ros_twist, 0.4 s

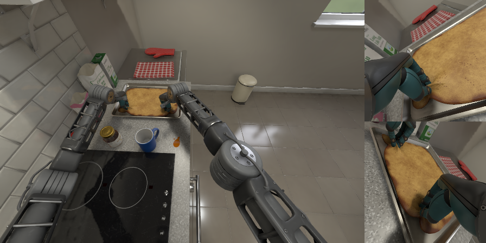R 720 119 927, 0 0 -100, 77 64 0, 0, tips 13 32 122, 21 44 123, 4 45 123, -13 47 122. L 729 354 928, 1 -2 -100, -99 -15 -1, 0, tips 15 -33 123, 21 -47 124, 4 -46 124, -13 -46 122. Base. Camera 234 4 1491, 58 3 -81, 5 -100 0

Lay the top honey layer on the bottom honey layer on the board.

right_twist: {linear: {x: 0.001, y: 0.001, z: 0.016}, angular: {x: 0.00, y: 0.00, z: 0.00}}
right_gripper: {position: 0.000}
right_thumb: {thumb_x: 0.001, thumb_y: 0.003, thumb_z: -0.001}
right_index: {index_x: 0.000, index_y: 0.000, index_z: 0.000}
right_middle: {middle_x: 0.000, middle_y: -0.003, middle_z: -0.001}
right_ring: {ring_x: 0.000, ring_y: 0.000, ring_z: 0.000}
left_twist: {linear: {x: 0.002, y: -0.002, z: 0.017}, angular: {x: 0.00, y: 0.00, z: 0.00}}
left_gripper: {position: 0.000}
left_thumb: {thumb_x: 0.003, thumb_y: -0.007, thumb_z: -0.003}
left_index: {index_x: 0.000, index_y: 0.000, index_z: 0.000}
left_middle: {middle_x: 0.000, middle_y: 0.000, middle_z: 0.000}
left_ring: {ring_x: 0.000, ring_y: 0.000, ring_z: 0.000}
cmd_vel: {linear: {x: 0.000, y: 0.000}, angular: {z: 0.000}}
